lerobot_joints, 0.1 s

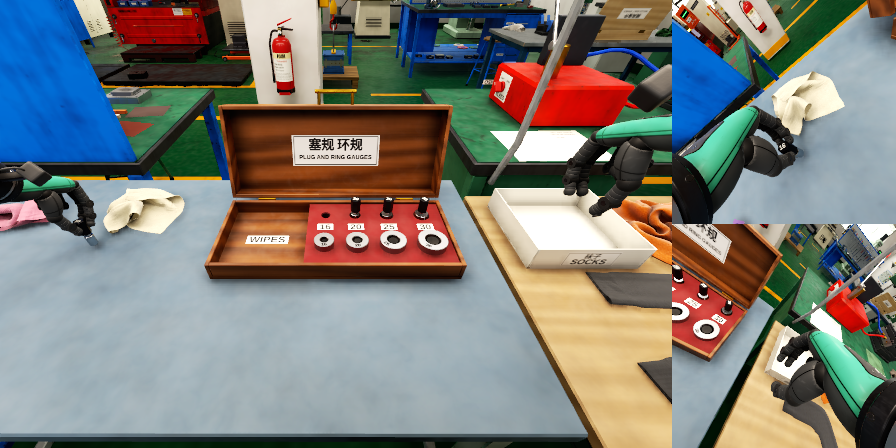R joints 99 85 -76 117 76 -73 35, 491 -355 205, 0 0 -100, 100 -5 0, 32, tips 15 23 124, 24 70 125, 6 70 125, -10 40 66, -21 40 59. L joints 82 72 -78 71 87 -49 -1, 596 512 60, 0 0 -100, -100 -1 0, 11, tips 16 -33 124, 24 -58 125, 6 -58 125, -9 -41 57, -21 -40 52. Torso joints 231. Base. Head 0 33. Camera 151 0 450, 75 0 -66, 0 -100 0
{"right_j1.pos": 99.4, "right_j2.pos": 85.5, "right_j3.pos": -75.6, "right_j4.pos": 116.7, "right_j5.pos": 76.4, "right_j6.pos": -73.3, "right_j7.pos": 35.5, "right_grip.pos": 33, "right_thumb_x.pos": 14.7, "right_thumb_y.pos": 23.2, "right_thumb_z.pos": 123.9, "right_index_x.pos": 24.2, "right_index_y.pos": 70.0, "right_index_z.pos": 125.0, "right_middle_x.pos": 5.8, "right_middle_y.pos": 70.0, "right_middle_z.pos": 124.8, "right_ring_x.pos": -9.8, "right_ring_y.pos": 39.9, "right_ring_z.pos": 66.2, "right_little_x.pos": -21.1, "right_little_y.pos": 39.5, "right_little_z.pos": 59.3, "left_j1.pos": 82.3, "left_j2.pos": 72.1, "left_j3.pos": -77.9, "left_j4.pos": 71.3, "left_j5.pos": 86.8, "left_j6.pos": -48.9, "left_j7.pos": -0.9, "left_grip.pos": 11, "left_thumb_x.pos": 15.7, "left_thumb_y.pos": -32.6, "left_thumb_z.pos": 124.1, "left_index_x.pos": 24.2, "left_index_y.pos": -58.2, "left_index_z.pos": 125.3, "left_middle_x.pos": 6.3, "left_middle_y.pos": -58.5, "left_middle_z.pos": 125.2, "left_ring_x.pos": -9.4, "left_ring_y.pos": -40.8, "left_ring_z.pos": 57.3, "left_little_x.pos": -21.2, "left_little_y.pos": -40.5, "left_little_z.pos": 51.9, "t1.pos": 231.1, "forward.pos": 0.0, "left.pos": 0.0, "turn_left.pos": 0.0, "pan.pos": 0.1, "tilt.pos": 33.0}

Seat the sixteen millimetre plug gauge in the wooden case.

{"right_j1.pos": 99.3, "right_j2.pos": 85.5, "right_j3.pos": -75.6, "right_j4.pos": 116.8, "right_j5.pos": 76.4, "right_j6.pos": -73.3, "right_j7.pos": 35.5, "right_grip.pos": 33, "right_thumb_x.pos": 14.8, "right_thumb_y.pos": 23.0, "right_thumb_z.pos": 123.9, "right_index_x.pos": 24.1, "right_index_y.pos": 70.1, "right_index_z.pos": 125.0, "right_middle_x.pos": 5.8, "right_middle_y.pos": 69.9, "right_middle_z.pos": 124.8, "right_ring_x.pos": -9.9, "right_ring_y.pos": 39.8, "right_ring_z.pos": 66.2, "right_little_x.pos": -20.8, "right_little_y.pos": 39.5, "right_little_z.pos": 59.3, "left_j1.pos": 84.0, "left_j2.pos": 73.2, "left_j3.pos": -76.6, "left_j4.pos": 73.1, "left_j5.pos": 86.2, "left_j6.pos": -51.8, "left_j7.pos": -0.2, "left_grip.pos": 0, "left_thumb_x.pos": 17.2, "left_thumb_y.pos": -52.3, "left_thumb_z.pos": 116.6, "left_index_x.pos": 21.8, "left_index_y.pos": -47.6, "left_index_z.pos": 121.4, "left_middle_x.pos": 5.8, "left_middle_y.pos": -47.9, "left_middle_z.pos": 120.1, "left_ring_x.pos": -9.5, "left_ring_y.pos": -41.0, "left_ring_z.pos": 57.1, "left_little_x.pos": -21.1, "left_little_y.pos": -41.4, "left_little_z.pos": 51.2, "t1.pos": 231.2, "forward.pos": -0.2, "left.pos": 0.0, "turn_left.pos": 0.0, "pan.pos": 0.1, "tilt.pos": 33.0}
